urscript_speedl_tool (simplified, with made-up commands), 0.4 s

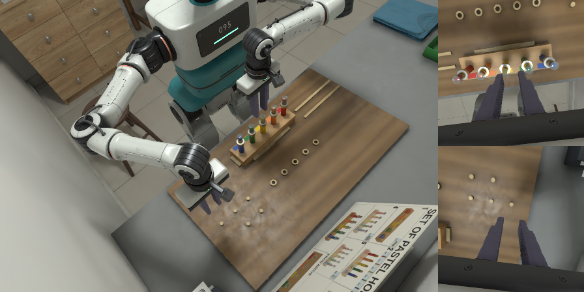R -128 795 302, 0 100 0, -74 0 -67, 28. L 26 768 603, 0 100 -1, -74 -1 -67, 28. Base. Camera 970, -11 84 53, 99 14 0

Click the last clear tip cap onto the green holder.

right: speedl(in_tool([0.000, 0.000, 0.000, 0.00, 0.00, 0.00]), a=5)
right: rq_move(200)
left: speedl(in_tool([0.000, -0.236, -0.064, 0.00, 0.00, 0.00]), a=5)
left: rq_move(120)
set_base([0.000, 0.000, 0.000])
